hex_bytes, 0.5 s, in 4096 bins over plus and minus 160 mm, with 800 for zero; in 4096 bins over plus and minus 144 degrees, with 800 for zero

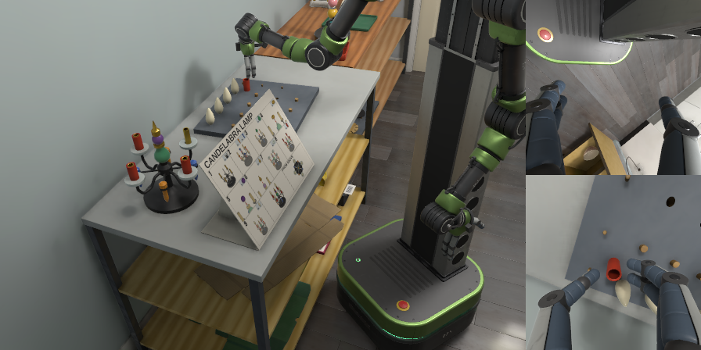R -123 925 1859, 0 100 0, 18 0 -98, 37, tips 0 -28 146, 12 27 147, -12 27 146. L 570 1198 1103, 34 92 19, 80 -39 45, 126, tips 0 75 145, 12 -74 147, -12 -74 147. Base. Camera 1810, -5 62 78, 100 7 0

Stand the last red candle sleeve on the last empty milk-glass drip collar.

80080E7F5800800800B3A8008008008008008008008008007FB7FC8028008008000008008008008008008008008008006B169182C
